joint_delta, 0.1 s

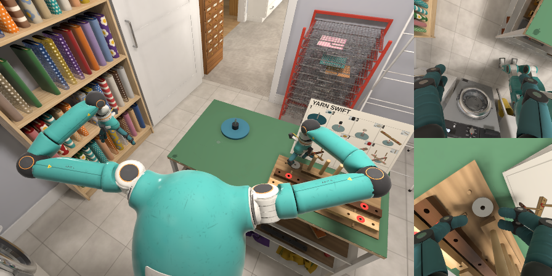R joints 82 102 -60 113 -83 78 -103, 444 -409 56, 3 -2 -100, 72 -69 3, 48, tips 0 -33 129, 12 32 130, -12 32 130. L joints 124 129 -76 127 -64 102 -61, 301 428 210, 0 0 -100, 0 -100 0, 126, tips 0 75 145, 12 -74 147, -12 -74 147. Torso joints 384. Base. Camera -248 -149 955, 64 17 -75, 21 -98 -5

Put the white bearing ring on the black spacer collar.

R496498498500496495502501t500500500i500501500m500501500
